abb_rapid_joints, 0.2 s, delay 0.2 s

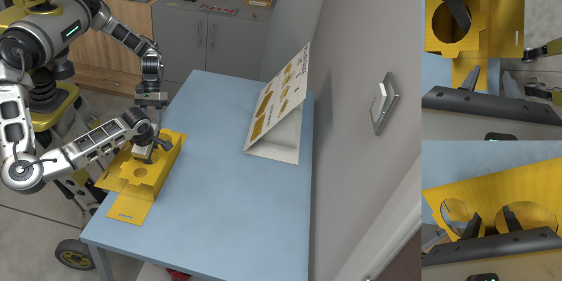R joints 33 49 -46 114 -112 82 55, 387 -160 823, 6 34 -94, -8 -94 -34, 48. L joints 41 24 -63 116 53 -81 144, 347 -31 845, 9 -47 -88, -92 29 -25, 51. Torso joints 396. Base. Camera 637 -871 1537, -7 76 -65, 99 14 6
T_ROB_R: MoveAbsJ [33.3,48.6,-46.5,114.3,-112.5,81.7,54.5], vmax, fine, tool0;
T_ROB_R: g_MoveTo 48.4;
T_ROB_L: MoveAbsJ [41.0,24.3,-62.8,116.4,52.8,-80.6,143.7], vmax, fine, tool0;
T_ROB_L: g_MoveTo 50.5;
Set_torso [395.6];
Set_base [0.0,0.0,0.0];

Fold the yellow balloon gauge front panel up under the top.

T_ROB_R: MoveAbsJ [32.2,48.6,-46.6,113.0,-112.7,79.9,53.2], vmax, fine, tool0;
T_ROB_R: g_MoveTo 50.0;
T_ROB_L: MoveAbsJ [48.5,16.3,-76.2,120.8,47.9,-92.2,136.7], vmax, fine, tool0;
Set_torso [393.8];
Set_base [-0.1,0.0,0.0];
